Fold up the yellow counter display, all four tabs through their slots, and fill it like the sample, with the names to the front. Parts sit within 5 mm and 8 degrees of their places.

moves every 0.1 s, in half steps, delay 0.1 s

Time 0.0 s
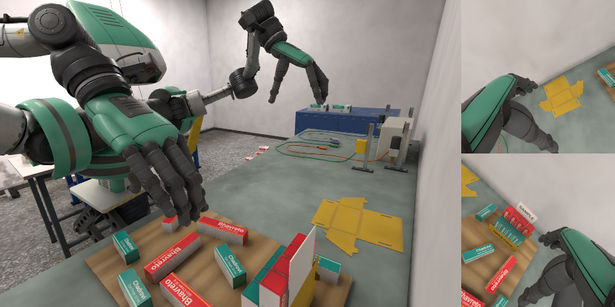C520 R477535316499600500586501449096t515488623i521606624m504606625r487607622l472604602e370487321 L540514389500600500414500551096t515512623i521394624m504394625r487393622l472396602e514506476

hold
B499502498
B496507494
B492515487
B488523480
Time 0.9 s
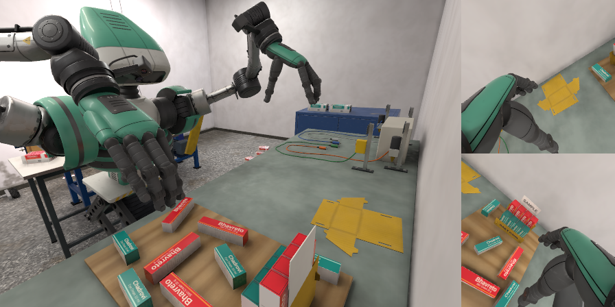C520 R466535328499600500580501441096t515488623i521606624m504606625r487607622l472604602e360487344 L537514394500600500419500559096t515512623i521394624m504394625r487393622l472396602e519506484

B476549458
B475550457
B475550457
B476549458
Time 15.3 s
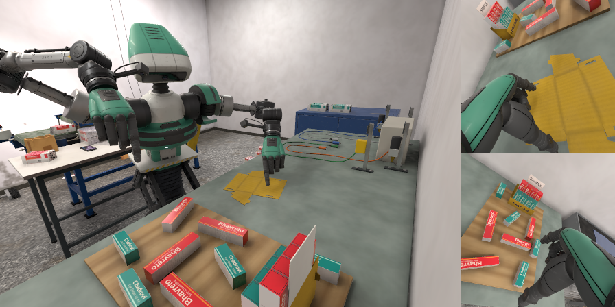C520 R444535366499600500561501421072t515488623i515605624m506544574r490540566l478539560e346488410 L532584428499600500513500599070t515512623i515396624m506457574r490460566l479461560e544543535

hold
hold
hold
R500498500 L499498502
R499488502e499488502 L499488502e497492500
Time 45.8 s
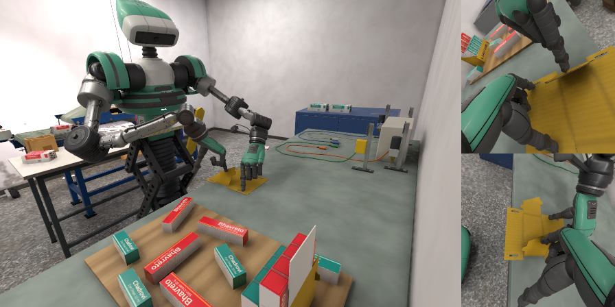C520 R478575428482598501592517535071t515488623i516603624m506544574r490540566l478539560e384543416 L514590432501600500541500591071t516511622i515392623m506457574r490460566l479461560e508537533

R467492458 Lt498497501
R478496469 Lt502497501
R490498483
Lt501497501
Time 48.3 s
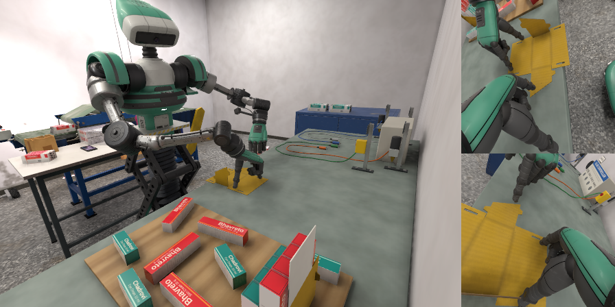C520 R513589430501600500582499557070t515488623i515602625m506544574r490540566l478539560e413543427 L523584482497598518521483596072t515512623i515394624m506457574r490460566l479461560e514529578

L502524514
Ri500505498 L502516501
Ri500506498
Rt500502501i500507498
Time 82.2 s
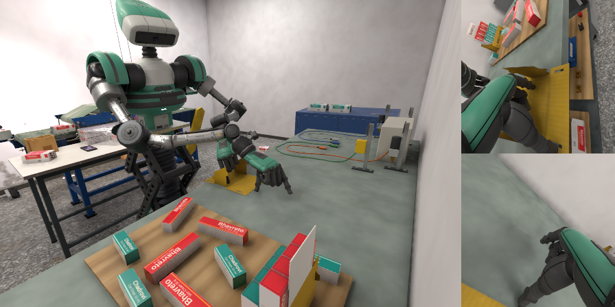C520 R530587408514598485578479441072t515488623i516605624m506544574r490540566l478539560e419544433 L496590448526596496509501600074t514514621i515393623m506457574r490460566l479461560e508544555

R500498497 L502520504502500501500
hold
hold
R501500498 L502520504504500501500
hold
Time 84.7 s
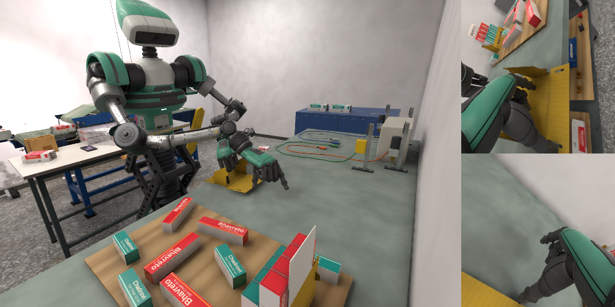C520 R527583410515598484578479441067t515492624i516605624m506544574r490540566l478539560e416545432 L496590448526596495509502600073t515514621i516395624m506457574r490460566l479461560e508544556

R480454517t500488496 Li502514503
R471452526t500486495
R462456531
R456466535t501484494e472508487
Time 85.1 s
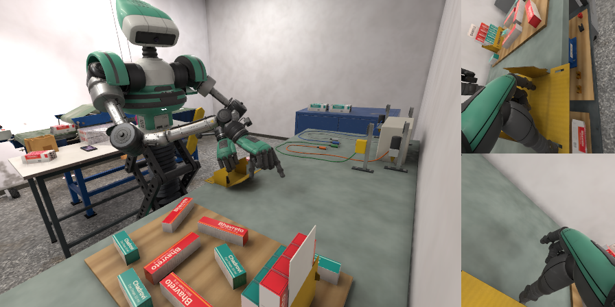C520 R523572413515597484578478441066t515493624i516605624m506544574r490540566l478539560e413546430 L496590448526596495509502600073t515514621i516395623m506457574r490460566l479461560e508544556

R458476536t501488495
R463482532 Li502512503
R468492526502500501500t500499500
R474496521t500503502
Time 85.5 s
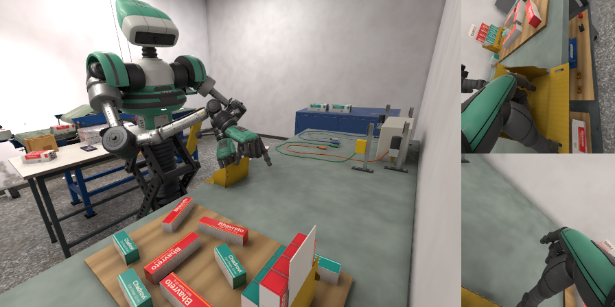C520 R515567421515598484578478441082t515478619i516605624m506544574r490540566l478539560e407548429 L496590448526596495509503600070t515513622i515398624m506457574r490460566l479461560e508544556

R482500514t500503502
R487504510t500499500
R492506507
R494506505
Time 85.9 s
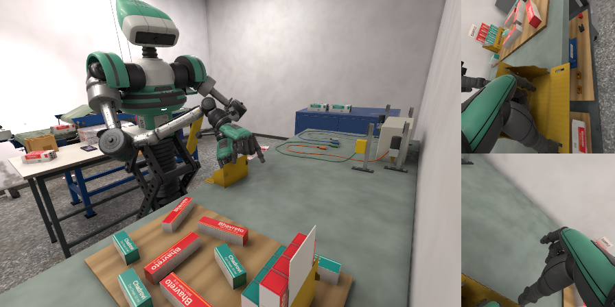C520 R511566423515598484578479441067t515492624i516605624m506544574r490540566l478539560e405549429 L496590448526596495509503600070t515513622i515398624m506457574r490460566l479461560e508544556

Rt500490497
Rt500488496 Li503510503
R503498500t501486495
R504494498t501485495
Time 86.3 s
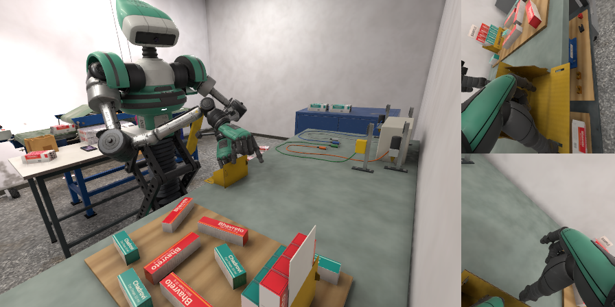C520 R511567424515598484578479441065t515494625i516605624m506544574r490540566l478539560e405550429 L496589448526596495509503600070t515513622i515398625m506457574r490460566l479461560e508544556

R504488498t501485494
R504484498t500486495
R508482496t500486495
R512484491
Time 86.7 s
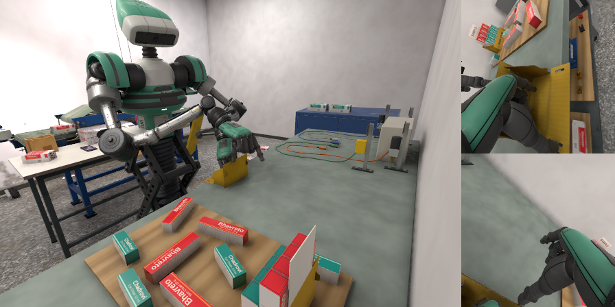C520 R511564423515598484578479441073t516486623i516605624m506544574r490540566l478539560e406549429 L496589448526596495509503600070t515513622i515399625m506457574r490460566l479461560e508544556

R510488490t500501501
Rt499507503 Li503510503
Rt500509504
hold
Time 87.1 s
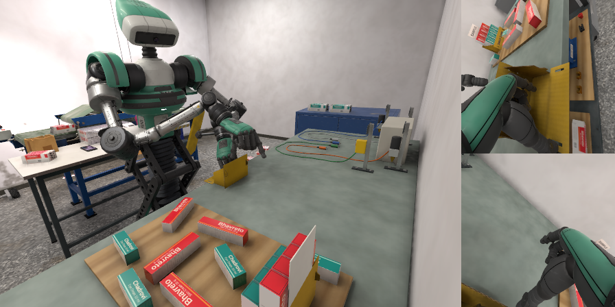C520 R513562422514598485578479441076t515483621i516605624m506544574r490540566l478539560e408548428 L496589448526596495509503600070t515512622i515399625m506457574r490460566l479461560e508544556

Rt500503501 Li503509502
hold
Li503507502
hold
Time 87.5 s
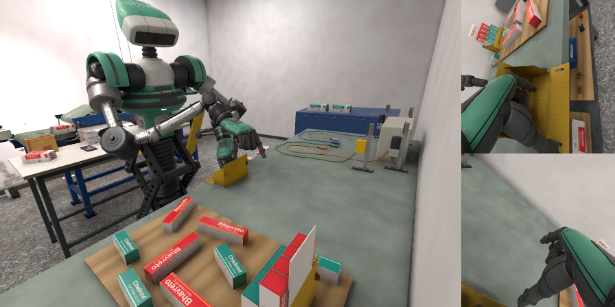C520 R513562422514598485578479441071t515488623i516605624m506544574r490540566l478539560e408548428 L496589448526596495509502600069t515512622i515398625m506457574r490460566l479461560e508544556

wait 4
Li503507502
Li503506502
hold
hold
Li504505501
Li504504501
hold
Li503504501
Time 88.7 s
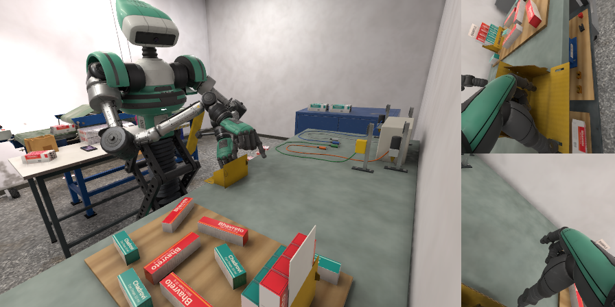C520 R513562422514598485578479441071t515488623i516605624m506544574r490540566l478539560e408548428 L496589448526596495509502600070t516512622i516397624m506457574r490460566l479461560e508544556

hold
Li503506502
Li503507502
Li503508502
Li503508502
Li503509503
Li503510503
Li503511503
hold
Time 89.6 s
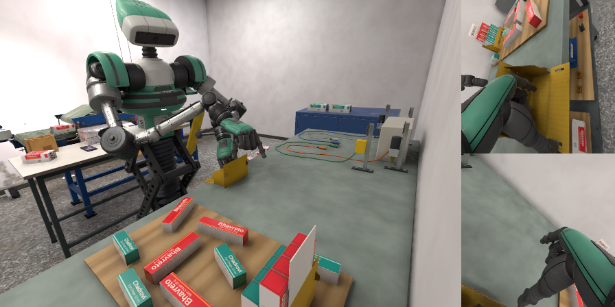C520 R513562422514598485578479441071t515488623i516605624m506544574r490540566l478539560e408548428 L496589448526596495509503600070t516512622i516398625m506457574r490460566l479461560e508544556

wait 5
R481496488500498500500 L502512501
R457488480500496500500 L503504500i502510502
R426484475496486502500e425496464 L501498498
R406484475495472504500 L500494500
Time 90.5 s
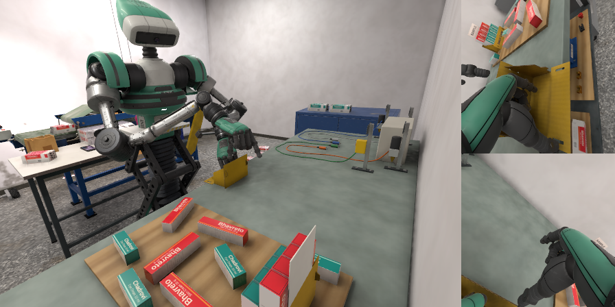C520 R505560419515598484580479444071t515488623i516605624m506544574r490540566l478539560e400548424 L496589448526597496509502600065t518510622i516403626m506457574r490460566l479461560e508544555

R385496483491454506500 L501490506510500500500
R372508497487442508500 L504484511514502501500t498502501
R370524517483430510500 L508482516522504501500t497503500i499495499
R376538535482420511500 L508482519526504502500t497503500i498489498
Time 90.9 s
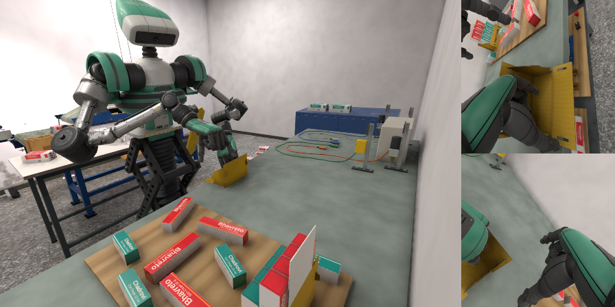C520 R480561418517597481596479481071t515488623i516605624m506544574r490540566l478539560e368541416 L497586450525597504510493599064t517511623i517407627m506457574r490460566l479461560e510541553

R392556554483414512500 L507484520530504503500i498488497
R412570567483414512500 L507486520530504503500i499492498
R443584580482420511500 L507490518529504502500
R473588585483428510500 L508494516524504501500
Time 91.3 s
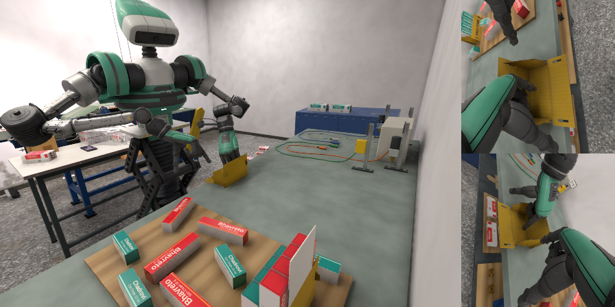C520 R462574432521595479591488540071t515488623i516605624m506544574r490540566l478539560e349525413 L498583455524594523513473595071t515512623i516396624m506457574r490460566l479461560e512538547

R503580580490444507500 L506498512519502502500
R524566568494462505500 L504504508513502502500
R530548550498482503500 L503514502
R526532535 L500522500
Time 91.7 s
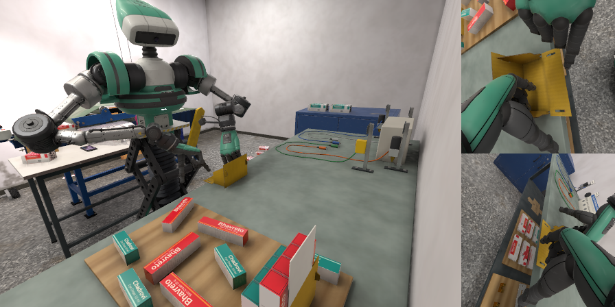C520 R465588446524595480576495565071t515488623i516605624m506544574r490540566l478539560e357536416 L499584456524592532515464592071t515512623i515395624m506457574r490460566l479461560e512537544

R517516518 L499518502
R506508505500500500500 L500518503l500499499
R502502497 Li502496499
hold
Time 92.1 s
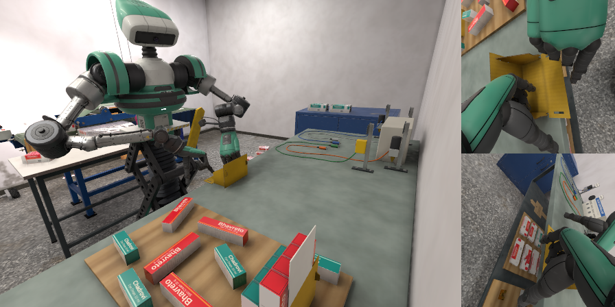C520 R467590448524595480576495565071t515488623i516605624m506544574r490540566l478539560e359539417 L499584456524593529515466593070t515512623i514398625m506457574r490460566l479461559e511537545

Li503495498
Li503494498
Li503493498
Li503492498
Li503492497
Li503492497
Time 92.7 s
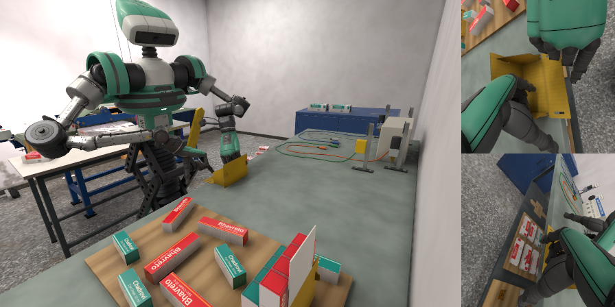C520 R467590448524595480576495565071t515488623i516605624m506544574r490540566l478539560e359539417 L499585456524593529515467593070t515512623i514397625m506457574r490460566l479461559e512537545

Li503491497
hold
Li504490496
L502516501508500499500i504490496
Li504490496
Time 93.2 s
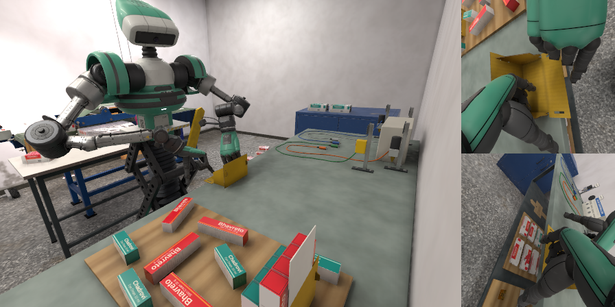C520 R467590448524595480576495565071t515488623i516605624m506544574r490540566l478539560e359539417 L499584456524593529515467593071t515512623i515396624m506457574r490460566l479461559e512537545

R501500496
Li504489496
hold
R501500498 Li504488495
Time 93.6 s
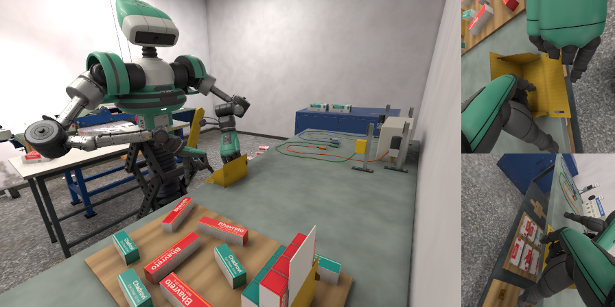C520 R467590448524595480576495565071t515488623i516605624m506544574r490540566l478539560e359538417 L499584456524592530515466593071t515512623i515396624m506457574r490460566l479461559e512537545

hold
hold
Li503490496
L499516502i503490496
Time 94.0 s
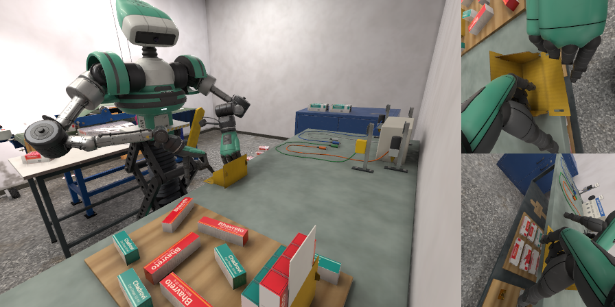C520 R467590448524595480576495565071t515488623i516605624m506544574r490540566l478539560e359538417 L499584456524592530515466593072t515512623i515394624m506457574r490460566l479461559e512537545

hold
R502504497
R504518495 L500514500
R508532493 L500512500i503492497
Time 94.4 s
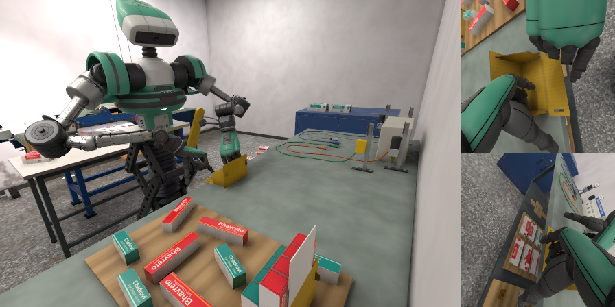C520 R467591448524595480576495565071t515488623i516605624m506544574r490540566l478539560e359539417 L499584457524592530515466593072t515512623i515393623m506457574r490460566l479461559e512537545

R513530490
R518516486
R515498486
R511484488 Li503493497
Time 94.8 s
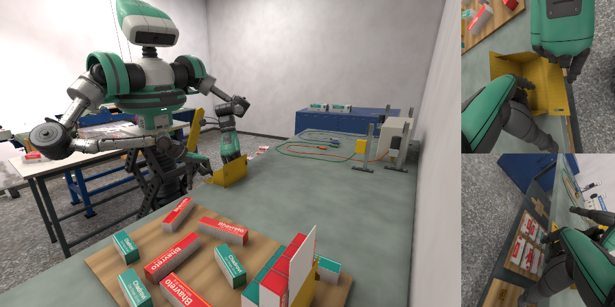C520 R470595446524595480576495565071t515488623i516605624m506544574r490540566l478539560e362540417 L499584457524592530515466593072t515512623i515393623m506457574r490460566l479461559e512537545

R510472490
R511468488 Li503494498
R516466485i499501500
R522468481501500498500i498501499
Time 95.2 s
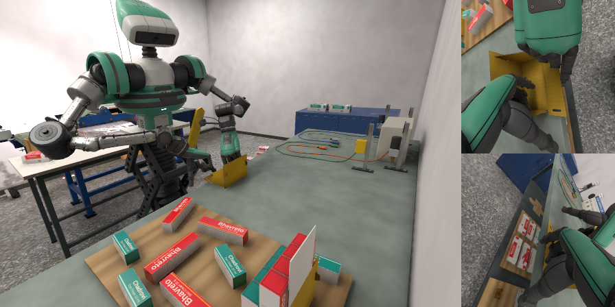C520 R472589444524595480576495565071t515488623i517605624m506544574r490540566l478539560e363539416 L499584456524592530515466593073t515512623i515391622m506457574r490460566l479461559e512537545

R524476481 Li504497499
R523484482i497502499
R518490483i498504498 Li504499500
R512492487i498505498 Li503500501
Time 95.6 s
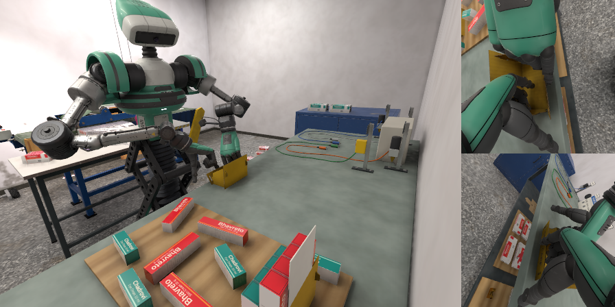C520 R476585441524595480575494565071t515488623i515603624m506544574r490540566l478539560e367539415 L499584456524592530515466593074t515512623i515390622m506457574r490460566l479461559e512537545

R513494490i499505498 Li503501501
R513494490 Li503501501
R512494491 Li503502501
R508494493
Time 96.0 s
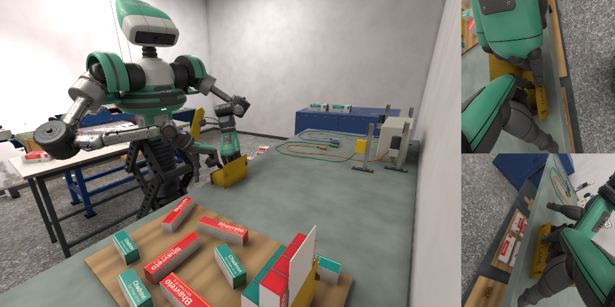C520 R478584439524595480575494565072t515488623i516606624m506544574r490540566l478539560e369539414 L499584456524592530515466593073t515512623i515391622m506457574r490460566l479461559e512537545

Li504503501
Li504504502
R499500502i497503498
R494500505 Li504505502
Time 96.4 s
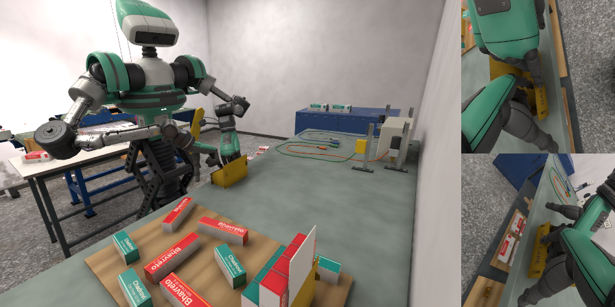C520 R478583439524595480575494566072t515488623i516606624m506544574r490540566l478539560e369539414 L499584456524592530515466593073t515512623i515391623m506457574r490460566l479461559e512537545

R488502509i497503498 Li503505502
R486502512i500502499 Li503506502
Ri501501500
Li503507502
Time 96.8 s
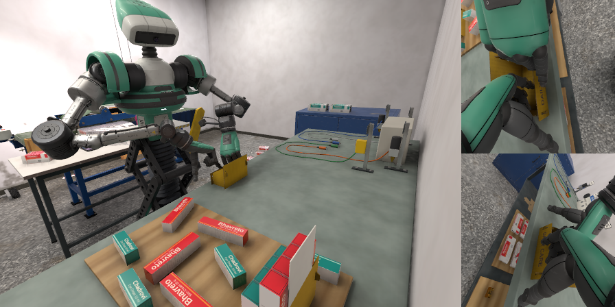C520 R476583441524595480576494565071t515488623i514604624m506544574r490540566l478539560e367538414 L499584456524592530515466593073t515512623i515392623m506457574r490460566l479461559e512537545

R500502500 Li503508503
Li503510503
Li503511504
Li503513504
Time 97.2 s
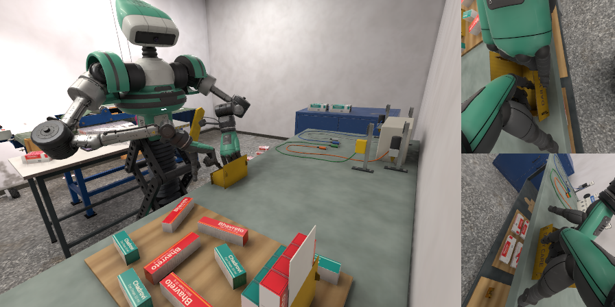C520 R476584441524595480576494565072t515488623i515606624m506544574r490540566l478539560e366538414 L499584456524592530515466593071t515512623i515396624m506457574r490460566l479461559e512537545

Li503511503
R501500498
hold
hold
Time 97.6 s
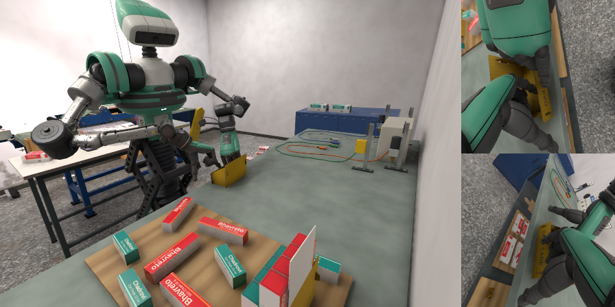C520 R476584441524595480576494565072t515488623i515606624m506544574r490540566l478539560e366538414 L499584456524592530515466593065t515512623i517407627m506457574r490460566l479461559e512537545

Li501500500
hold
Li501499500
Rt500509501i501495501 L503510502
R498500499i501490502 L504506498i501498500
R497500500t500508501i500492501 L505500496
R494500501t500506500i500493500 L504494498i500497499e506490492
